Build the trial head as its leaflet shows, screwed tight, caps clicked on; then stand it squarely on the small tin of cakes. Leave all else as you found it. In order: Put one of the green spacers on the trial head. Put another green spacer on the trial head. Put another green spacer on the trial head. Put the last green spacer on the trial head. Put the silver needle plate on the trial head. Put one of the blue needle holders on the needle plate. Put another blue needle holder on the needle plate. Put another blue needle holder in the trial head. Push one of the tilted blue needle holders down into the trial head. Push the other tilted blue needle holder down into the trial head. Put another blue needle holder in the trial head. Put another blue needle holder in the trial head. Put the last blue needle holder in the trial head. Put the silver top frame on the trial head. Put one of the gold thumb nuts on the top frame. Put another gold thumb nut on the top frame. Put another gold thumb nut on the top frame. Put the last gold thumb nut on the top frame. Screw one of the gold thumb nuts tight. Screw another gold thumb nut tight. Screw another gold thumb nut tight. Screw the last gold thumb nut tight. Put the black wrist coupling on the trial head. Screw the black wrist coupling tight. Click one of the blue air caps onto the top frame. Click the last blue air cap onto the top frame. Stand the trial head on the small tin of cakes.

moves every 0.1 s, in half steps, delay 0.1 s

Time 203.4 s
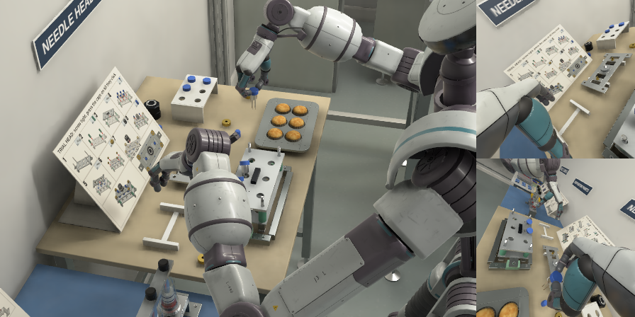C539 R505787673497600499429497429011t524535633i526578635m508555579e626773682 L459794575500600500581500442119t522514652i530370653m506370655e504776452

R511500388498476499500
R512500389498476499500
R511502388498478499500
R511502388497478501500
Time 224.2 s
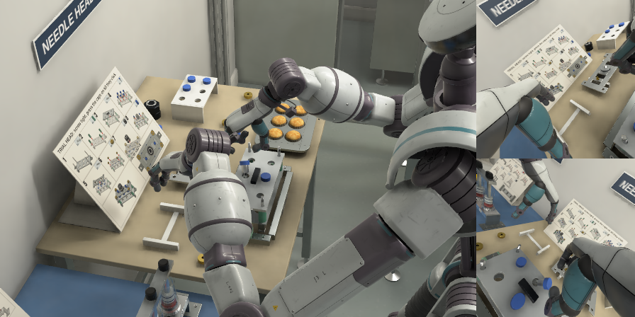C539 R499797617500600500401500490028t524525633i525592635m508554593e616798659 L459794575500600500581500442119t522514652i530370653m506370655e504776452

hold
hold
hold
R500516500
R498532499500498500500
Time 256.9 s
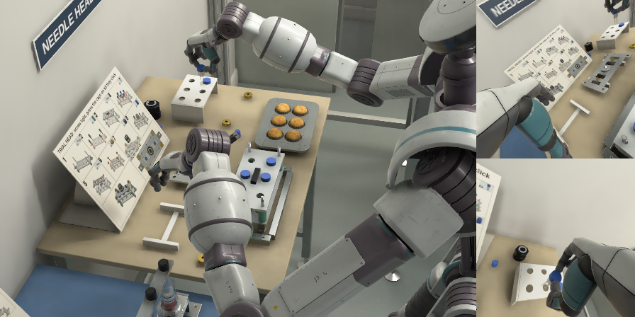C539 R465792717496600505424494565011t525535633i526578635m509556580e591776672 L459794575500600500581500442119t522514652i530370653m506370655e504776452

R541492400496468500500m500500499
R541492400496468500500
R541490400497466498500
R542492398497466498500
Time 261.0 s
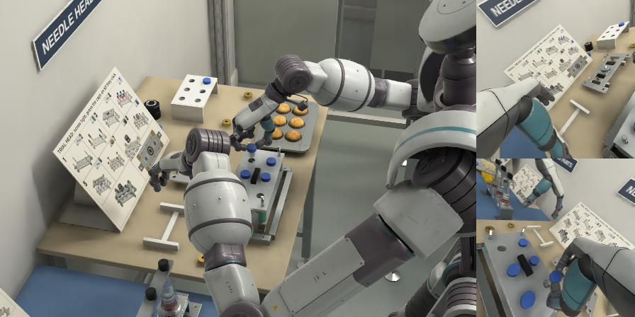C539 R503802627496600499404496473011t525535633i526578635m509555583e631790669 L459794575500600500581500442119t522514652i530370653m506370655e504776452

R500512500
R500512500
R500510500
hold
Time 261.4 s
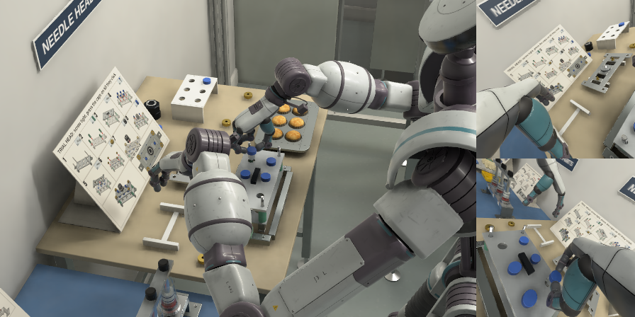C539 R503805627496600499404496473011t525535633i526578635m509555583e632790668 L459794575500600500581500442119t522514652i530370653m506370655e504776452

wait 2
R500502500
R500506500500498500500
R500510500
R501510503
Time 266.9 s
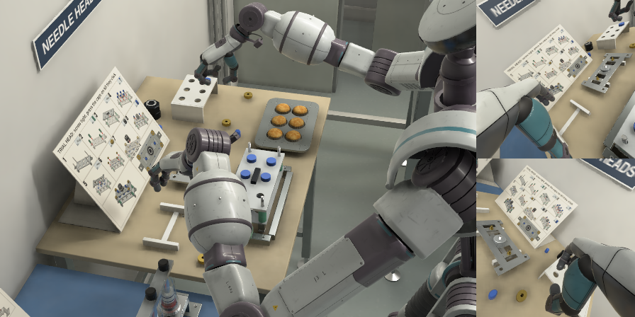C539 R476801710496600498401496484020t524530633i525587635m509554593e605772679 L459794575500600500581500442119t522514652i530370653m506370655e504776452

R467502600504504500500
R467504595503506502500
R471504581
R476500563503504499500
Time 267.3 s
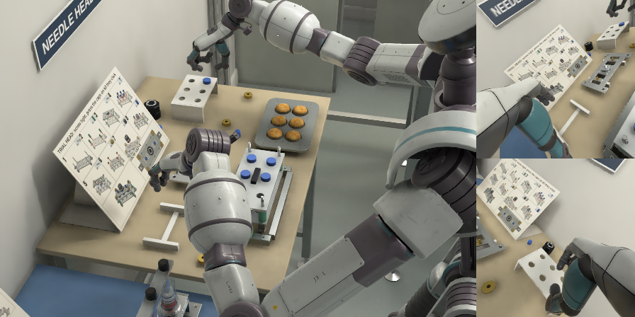C539 R468802735495600498401495488020t524530633i525587635m509554593e589762680 L459794575500600500581500442119t522514652i530370653m506370655e504776452

R487500539
R495500516
hold
hold
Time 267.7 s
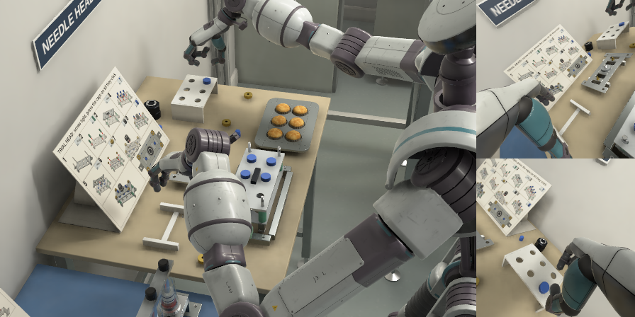C539 R465802742496600498401496489020t524530633i525587635m509554593e580755679 L459794575500600500581500442119t522514652i530370653m506370655e504776452

hold
hold
hold
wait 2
R499522502
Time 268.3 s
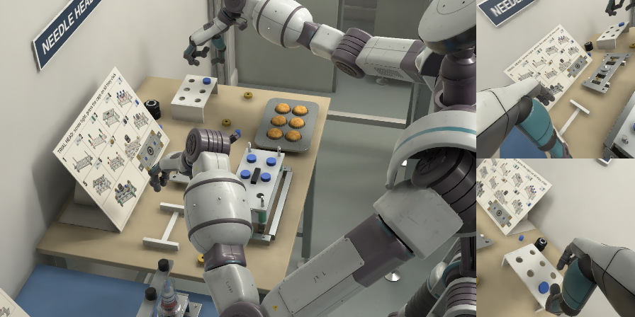C539 R465802742496600499401496489020t524530633i525587635m509554593e580755679 L459794575500600500581500442119t522514652i530370653m506370655e504776452

R497546501
R496564500
R497568501
R497560501
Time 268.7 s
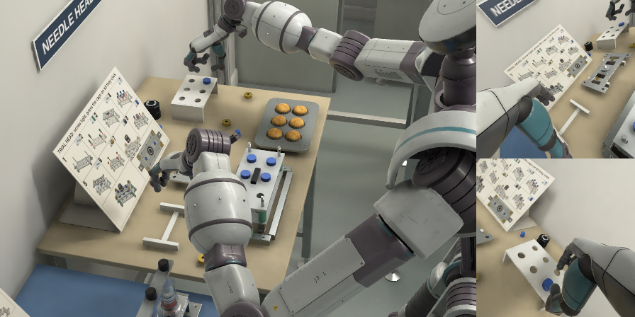C539 R465810742496600499401496489020t524530633i525587635m509554593e578756678 L459794575500600500581500442119t522514652i530370653m506370655e504777452

R498544499
R499520502
hold
hold
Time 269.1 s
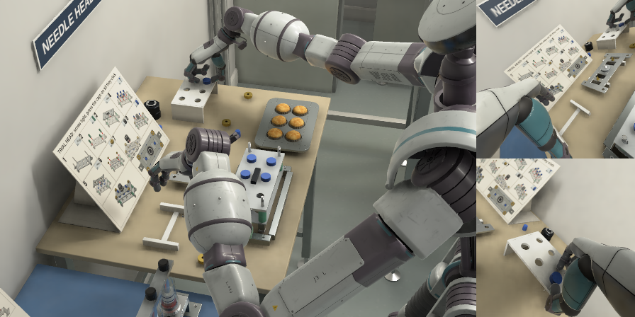C539 R464819742496600499401496489020t524530633i525587635m509554593e575757675 L459794575500600500581500442119t522514652i530370653m506370655e504776452

Rt500499501i500499500
hold
hold
Rt500500501i500498500
R500502500t500504501i501495500
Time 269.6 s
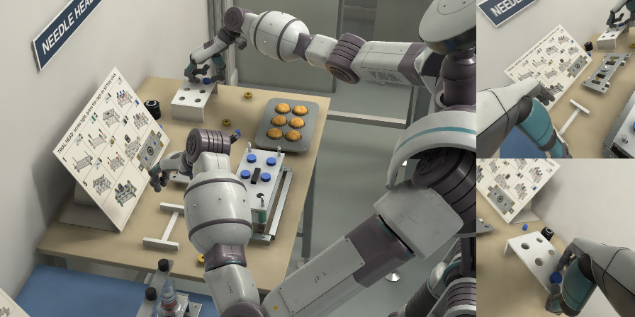C539 R465819742496600499401496489019t524531633i525586635m509554593e575757675 L459794575500600500581500442119t522514652i530370653m506370655e504776452

hold
Rt500504500i501495500
Rt500499500i500495500
Rt500497500i500495500
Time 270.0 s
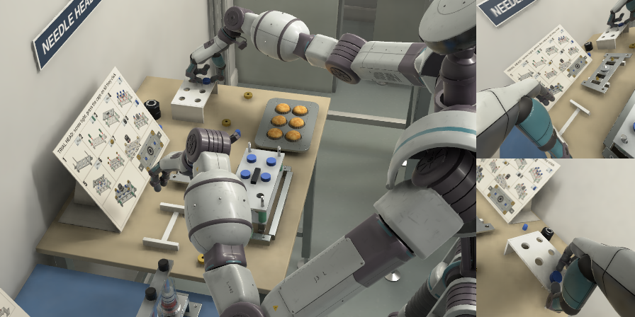C539 R465819742496600499401496489013t524534633i526580635m509554593e576757675 L459794575500600500581500442119t522514652i530370653m506370655e504776452

Rt500498500i500499500
Rt500502499i500499499m500500498
Rt500504499m500499496
Rt500504499i500498499
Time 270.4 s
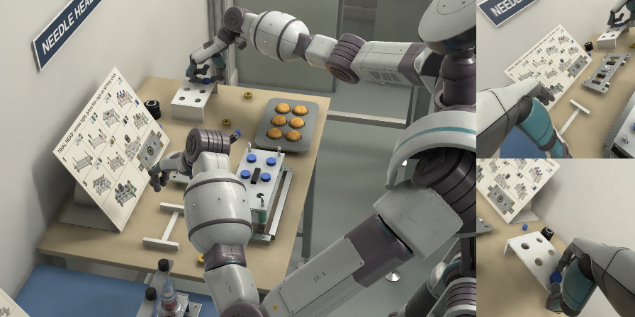C539 R465819742496600499401496489013t524533632i526578635m509554592e575757675 L459794575500600500581500442119t522514652i530370653m506370655e504776452

R500496500t500503500i500497499m500500496
R498490499m500500496
R498482499m500500496
R500478500m500500496
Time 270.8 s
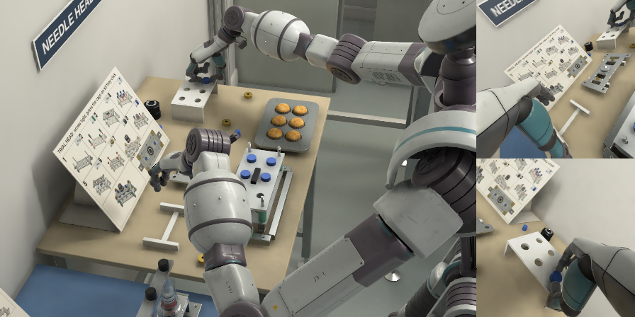C539 R465818742496600499401496489011t524535633i526579635m509554586e576758676 L459794575500600500581500442119t522514652i530370653m506370655e504776452

R500484500
Rm500501497
hold
hold
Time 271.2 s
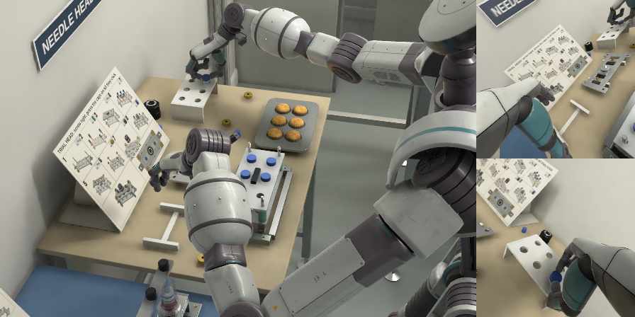C539 R465815742496600499401496489011t524535633i526579635m509554583e577757676 L459794575500600500581500442119t522514652i530370653m506370655e504776452

R500478500t500502499i501496498m500501499 L502500482500496500500
R500454500t500504499i501495498m500501498 L506500461500494500500
R502430497t500504498 L510500440500490500500
R505422489500498500500t500505498i501493498m500500498 L514500426500488500500
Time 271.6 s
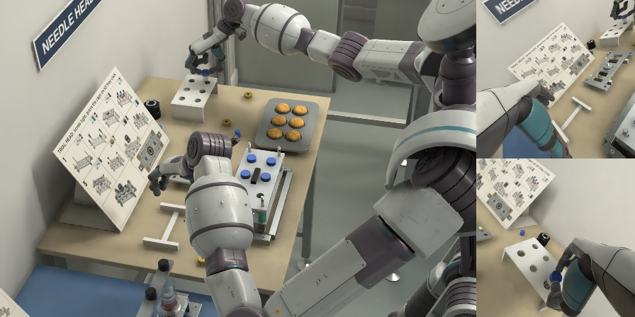C539 R464809742496600499401496489012t524535633i526578635m509556580e578757677 L460794570500600500583500445119t522514652i530370653m506370655e505776448

R510428470500496500500 L515500417500486500500
R516442449500494500500 L513500413500486500500
R526464424500490500500 L513502420498486499500
R529478407498488499500 L511500428498486499500e523480439
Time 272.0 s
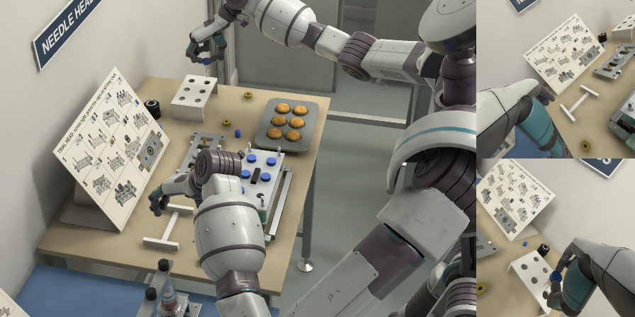C539 R467795734496600500401496486011t524535633i526578635m509556579e585758680 L463794551500600501589501454119t522514652i530370653m506370655e512775433

R530486398497488501500 L510500444498490499500
R530486395497488501500 L506500461498494499500
R531488396498488499500e556526503 L503500481
R530488395498488499500
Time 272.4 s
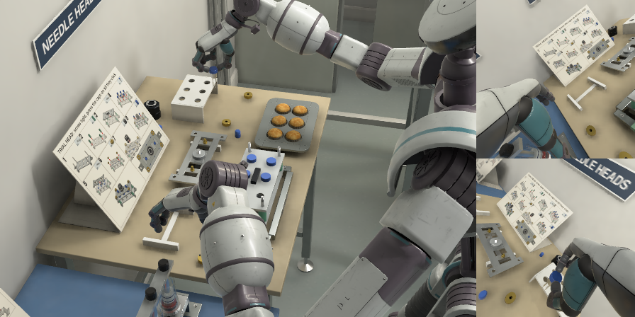C539 R473791714495600500403495478011t524535633i526578635m509555579e599768680 L465794541500600501591500459119t522514652i530370653m506370655e516772422

R530488395496486500500
R530488395496486500500
R530486395497488498500
R531486394498488499500
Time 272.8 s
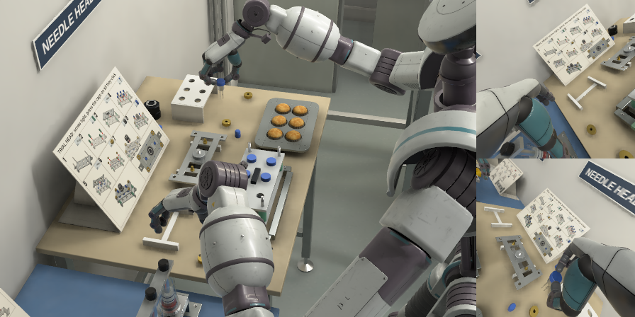C539 R480788689495600500405495468011t524535633i526578635m509555579e609772680 L465794540500600500591500460119t522514652i530370653m506370655e516772421

R531488394498486499500
R531492394497486498500
R528496394497488498500
R528502394498488499500
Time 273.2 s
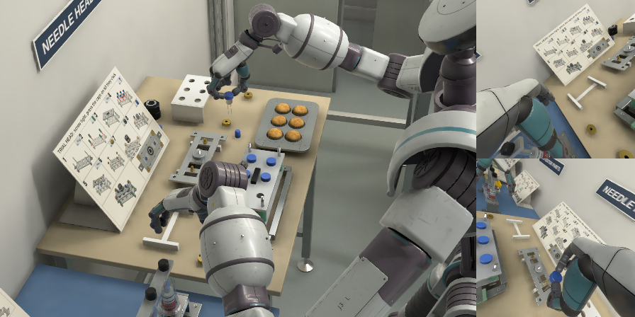C539 R487785666496600499409496460011t524535633i526578635m509555579e615775679 L465794540500600500591500460119t522514652i530370653m506370655e516772421

R529504393497488501500
R529506393497486501500
R529508393498486499500
R530508395498488499500
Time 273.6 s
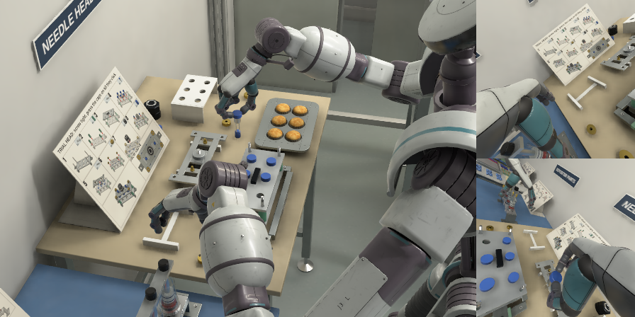C539 R494786643495600499413495451011t524535633i526578635m509555579e618779677 L465794540500600500591500460119t522514652i530370653m506370655e516772421

R530506395498488499500e496528476
R529506393498488499500
R529508393498488499500
R528508394498486499500
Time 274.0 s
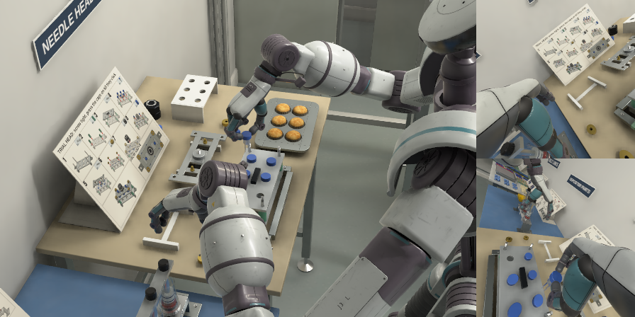C539 R500788619496600498417496444011t524535633i526578635m509555579e617785672 L465794540500600500591500460119t522514652i530370653m506370655e516772421

R530506395498486499500
R527506399498488499500
R525508409498490499500e481528466
R521512428500492500500e486526470
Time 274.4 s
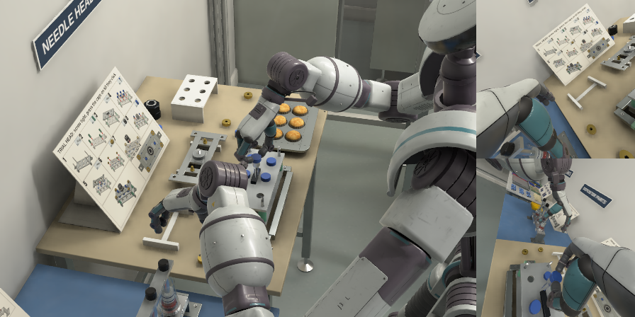C539 R506789599497600498422496437011t524535633i526578635m509555579e613790667 L465794540500600500591500460119t522514652i530370653m506370655e516772422

R514522457500494500500
R504530483
R500522500
hold
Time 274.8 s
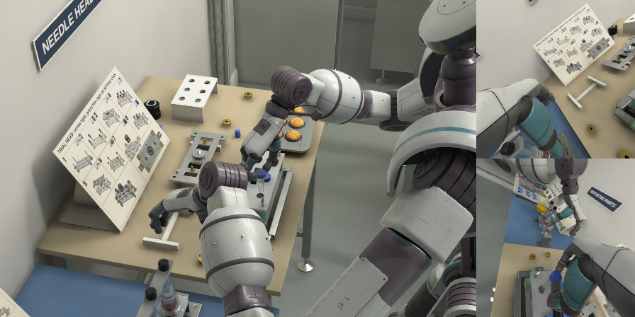C539 R509794589497600498425496434011t524535633i526578635m509555579e612794662 L465794540500600500591500460119t522514652i530370653m506370655e516772421

R500500500
hold
hold
hold
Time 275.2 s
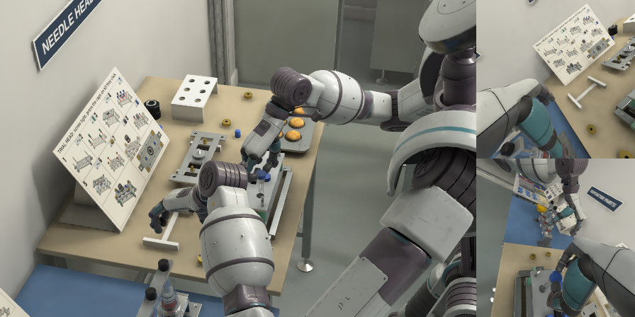C539 R509794589497600498425496434011t524535633i526578635m509555579e613794662 L465794540500600500591500460119t522514652i530370653m506370655e516772421

hold
R499502502
R501508503
R501510503
R499510502
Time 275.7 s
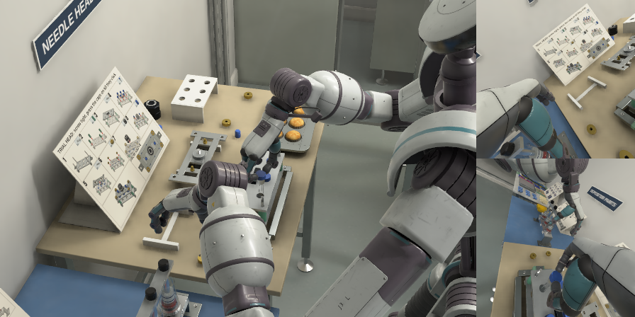C539 R509796589497600498425496434011t524535633i526578635m509555579e614794662 L465794540500600500591500460119t522514652i530370653m506370655e516772421

R500510500
R500512500
R500512500
R500512500
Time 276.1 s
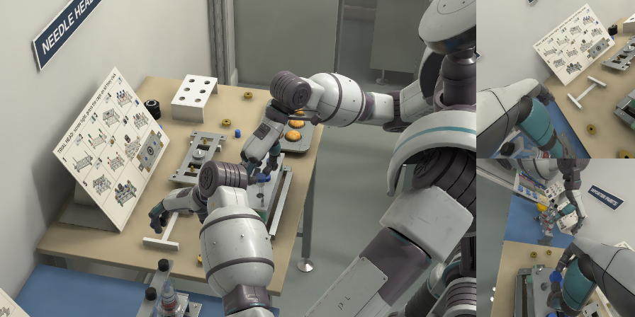C539 R509798589497600498425496434011t524535633i526578635m509555579e615795662 L465794540500600500591500460119t522514652i530370653m506370655e516772421

R500510500
R500510500
R500512500
R500512500
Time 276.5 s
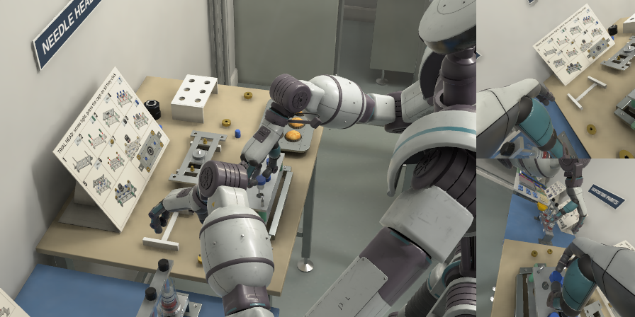C539 R509800589497600497425496434011t524535633i526578635m509555579e616795661 L465794540500600500591500460119t522514652i530370653m506370655e516772421

R500510500
R500510500
R500512500
R500512500
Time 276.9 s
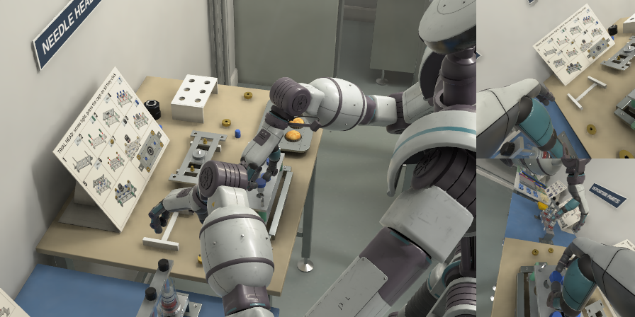C539 R509803589497600498425496434011t524535633i526578635m509555579e617796661 L465794540500600500591500460119t522514652i530370653m506370655e516772421

R500510500
R500510500
R500510500
hold
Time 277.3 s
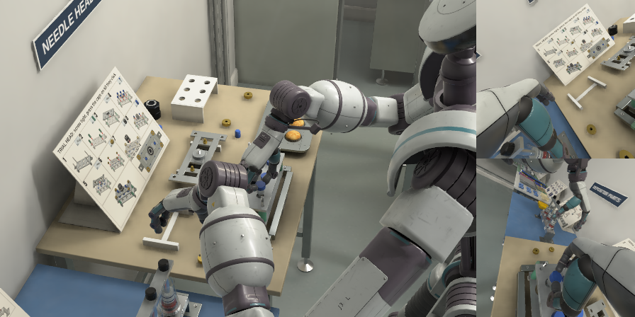C539 R509805589497600497425496434011t524535633i526578635m509555579e619796661 L465794540500600500591500460119t522514652i530370653m506370655e516772421

hold
hold
R500502500
R500506500
R501508503
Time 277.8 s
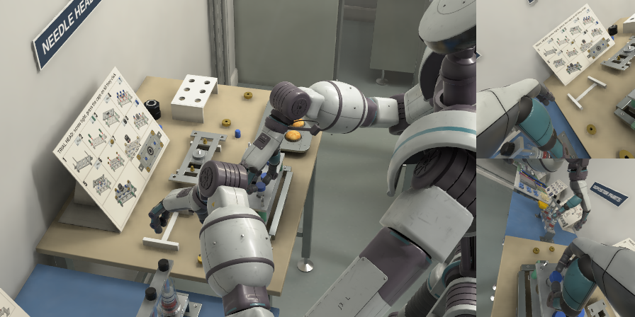C539 R509806589497600497425496434011t524535633i526578635m509555579e619796660 L465794540500600500591500460119t522514652i530370653m506370655e516772421

R501510503
R500510500
R500510500
R500512500
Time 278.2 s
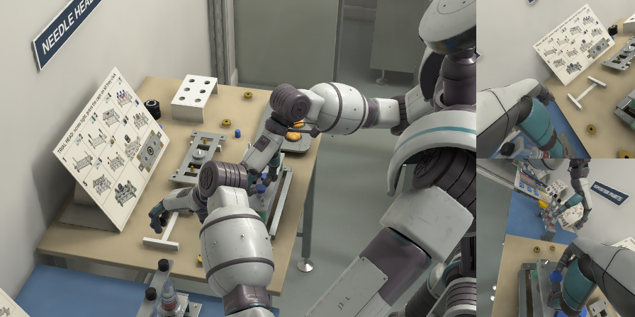C539 R509808590497600497425496434011t524535633i526578635m509555579e620797660 L465794540500600500591500460119t522514652i530370653m506370655e517772421

R500514500
R502512501
R502510501
R500510500
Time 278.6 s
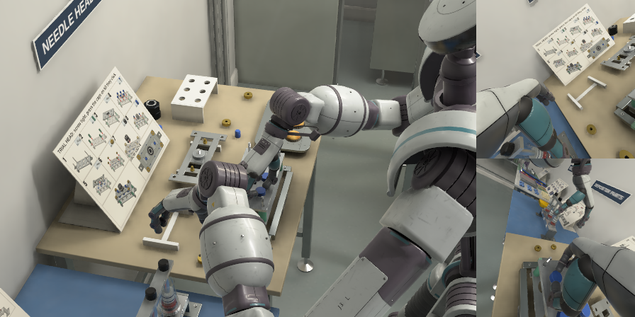C539 R509810590497600497425496434011t524535633i526578635m509555579e621797660 L465794540500600500591500460119t522514652i530370653m506370655e516772421

R500510500
R501508503
R501504503
hold
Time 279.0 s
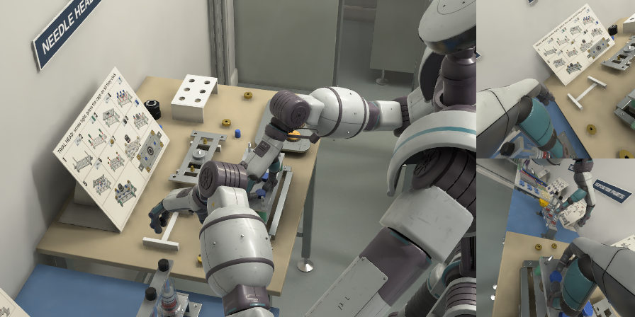C539 R509812590497600497425496434011t524535633i526578635m509555579e622798660 L465794540500600500591500460119t522514652i530370653m506370655e516772421

L500500500
hold
Rt500502499i500497499
Rt500499500i500499500
R500500500i500501500
Rt500499500
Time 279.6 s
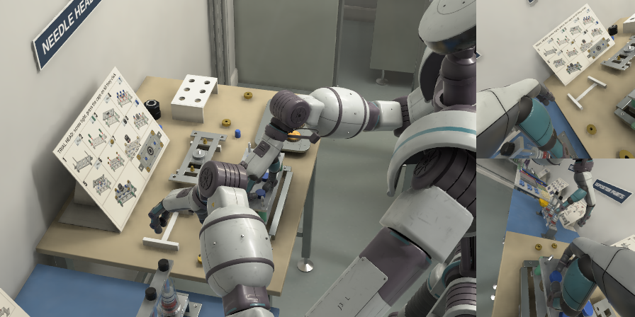C539 R509812590497600497425496434012t524535633i526579636m509555579e622798660 L465794540500600500591500460119t522514652i530370653m506370655e516772421

Rt500499500i500501500
Rt500498500i500501500
Rt500494500i499505499m500500501
Rt500493500i499508499m500499506
Rt500495501i499506500m500500507
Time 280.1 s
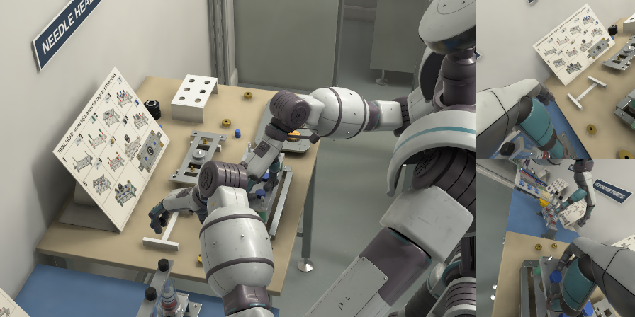C539 R509812590497600497425496434019t524530633i526583635m509555579e622798660 L465794540500600500591500460119t522514652i530370653m506370655e516772421

Rt500498500i500502500m500500507
Rm500500507
Rm500499506
Rm500500505
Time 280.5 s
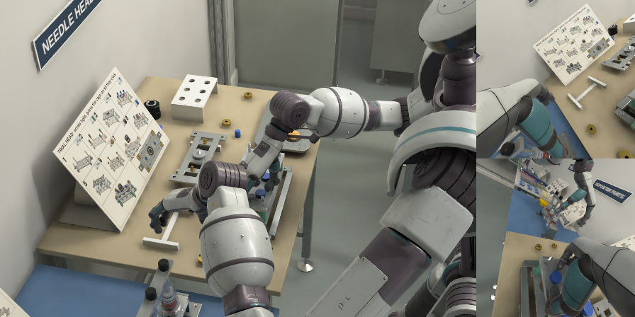C539 R509812590497600498425496434023t524527633i525587635m509555589e622798660 L465794540500600500591500460119t522514652i530370653m506370655e516772421

R500498500
R500492500t500501500m500500501
R500486500
R500482500t500502500e494502498
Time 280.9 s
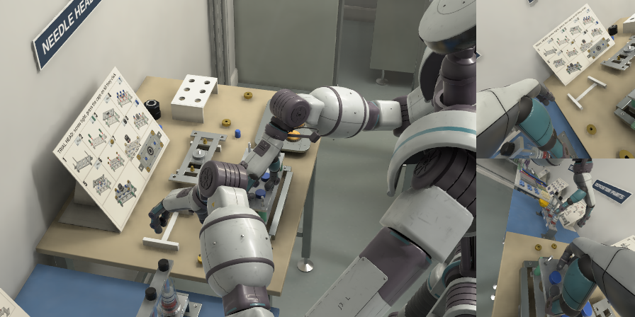C539 R509811590497600498425496434023t524527633i525587635m509555593e622797660 L465794540500600500591500460119t522514652i530370653m506370655e516772421

R500478500t500502500
R500476500
R500476500
R500484500
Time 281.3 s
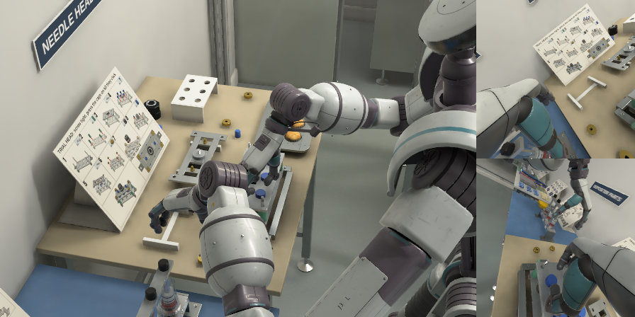C539 R509806590497600497425496434021t524529633i525587635m509554593e620797660 L465794540500600500591500460119t522514652i530370653m506370655e516772421

hold
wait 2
Rt500500502i500501503m500500501
Rt501493510i499510512m499501514
Rt501478519i501526519m498513538
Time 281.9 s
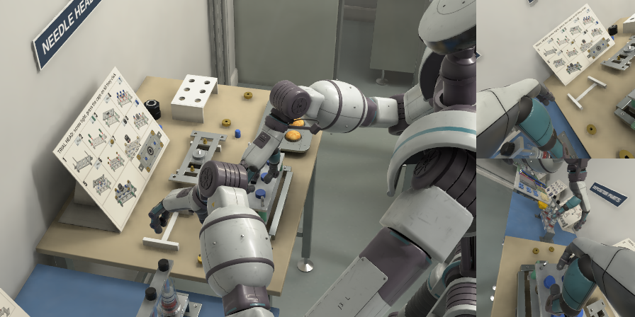C539 R509805590497600498425496434021t524529633i525587636m509554593e619797660 L465794540500600500591500460119t522514652i530370653m506370655e516772421

Rt501465517i502534515m497548556
Rt499468508i505527506m498571544
Rt497480500m499560520
Ri503506498m500529503
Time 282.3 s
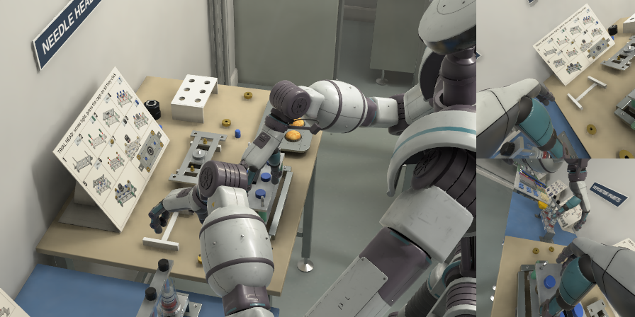C539 R509805590497600498425496434095t525496654i527624655m506598652e619797660 L465794540500600500591500460119t522514652i530370653m506370655e516772421

Rt498495499m500510499
hold
hold
R500476500
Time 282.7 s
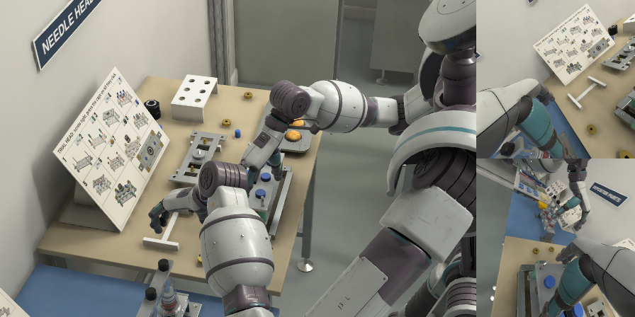C539 R509805590497600497425496434119t522486652i530625655m505629654e619797660 L465794540500600500591500460119t522514652i530370653m506370655e516772421

R498454503498502499500t500502500i500501499m500498500
R483454522498510499500t500505501i500498499m500494500
R467470548500520500500t499508501i500495499m500491500
R451488568500530500500t499509501i500497499m500494500
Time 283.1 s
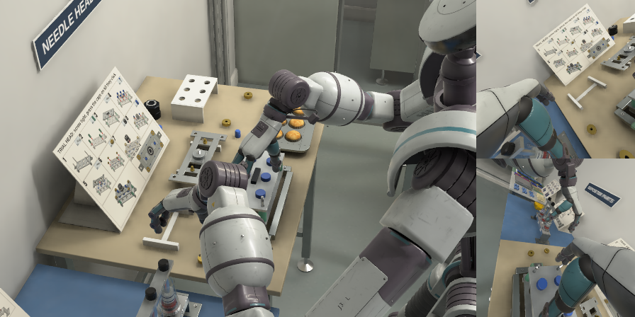C539 R507797593497600497422496438114t522490652i530622655m505625654e615795662 L465794540500600500591500460119t522514652i530370653m506370655e516772421

R441504581499536497500i500498499m500494500
R437510586499538497500i500499500m500499500e486502496
R436512587501538498500t500505501i500495501m500497501e484504492
R437512586503538499500t500501500i500499500m500499500
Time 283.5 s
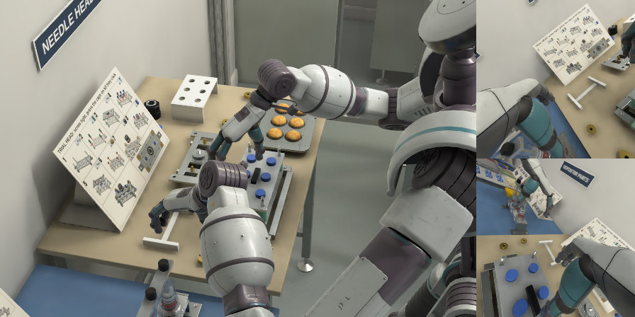C539 R494798610498600497408497461101t521497653i530619654m506620654e612793663 L465794540500600500591500460119t522514652i530370653m506370655e516772421

R436510585502538501500
R436512587502538501500
R436514587503538499500t500499500
R437512586503538499500
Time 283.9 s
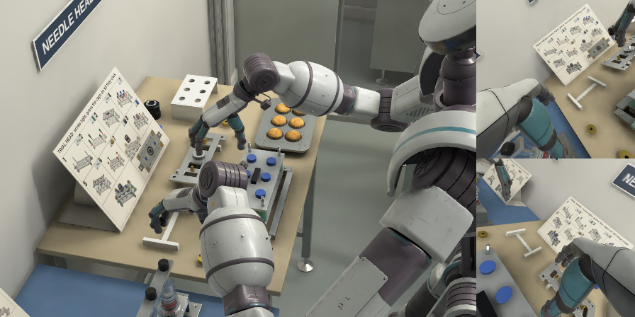C539 R480800629499600498401499488099t521498653i530618654m506618654e607793661 L465794540500600500591500460119t522514652i530370653m506370655e516772421

R437512583503538499500
R439514580503536499500
R446516572503532499500
R466526545502522501500
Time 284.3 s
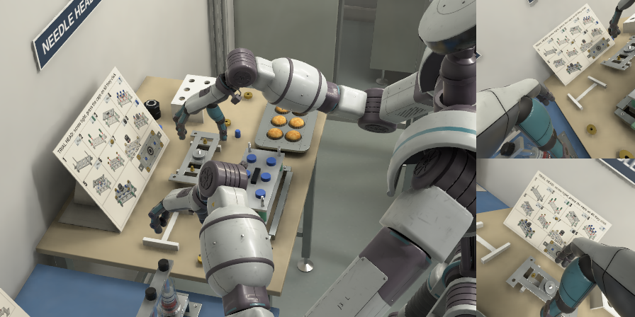C539 R466803647501600498401501515100t521498653i530618654m506618654e598792659 L465794540500600500591500460119t522514652i530370653m506370655e516772421

R486534517
R498524503
R502508501
hold
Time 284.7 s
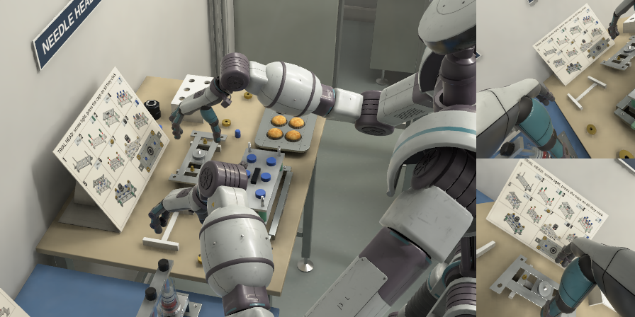C539 R463808651500600499402500522100t521498653i530618654m506618654e596793657 L465794540500600500591500460119t522514652i530370653m506370655e516772421

hold
hold
hold
hold
R500516500
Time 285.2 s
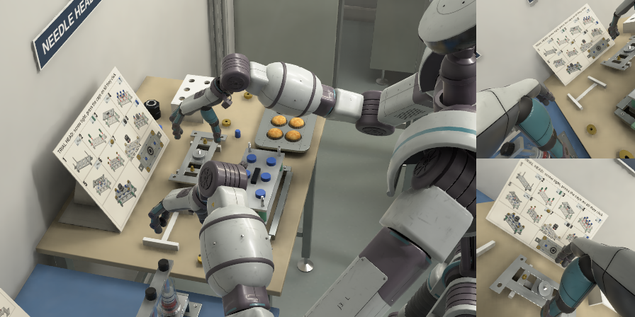C539 R463808651500600499402500522100t521498653i530618654m506618654e596793657 L465794540500600500591500460119t522514652i530370653m506370655e516772421

R499534502500502500500
R499552502
R496558502
R498562503
